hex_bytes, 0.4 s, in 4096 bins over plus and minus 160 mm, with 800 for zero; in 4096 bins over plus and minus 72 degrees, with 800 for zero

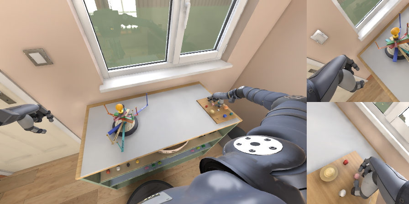R 474 599 553, -1 100 2, -64 -2 77, 17, tips 17 24 107, 17 69 108, 7 44 74, -10 40 66, -21 39 59. L -423 354 216, 0 100 2, 11 2 -99, 20, tips 15 -22 125, 15 -72 126, 6 -43 74, -10 -40 66, -21 -39 60. Base. Head -26 46. Camera 624, 0 72 70, 100 0 0

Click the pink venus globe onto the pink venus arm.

7FE7FD823800800800DB480183580080D7CC801800800800800800800800800800800800800800800800CA0800800800800800800800800800800800800800800800800800800800800
